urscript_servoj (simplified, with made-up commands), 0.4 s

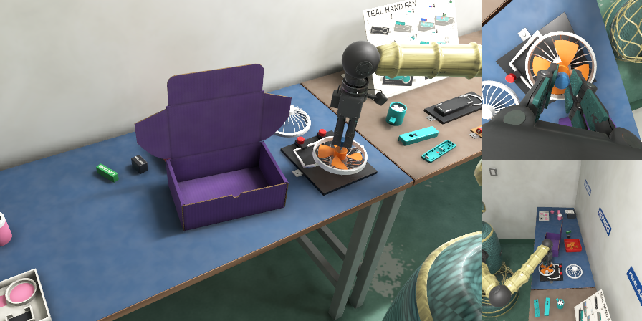R joints 121 49 74 114 111 89 -162, 643 -186 123, -1 -1 -100, -70 72 0, 23. Torso joints 405. Camera -84 554 905, 65 -38 -66, -48 -88 4
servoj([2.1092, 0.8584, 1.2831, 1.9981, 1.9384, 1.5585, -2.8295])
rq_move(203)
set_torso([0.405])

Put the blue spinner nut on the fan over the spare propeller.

servoj([2.0970, 0.8599, 1.2658, 2.0051, 1.9217, 1.5356, -2.7771])
rq_move(215)
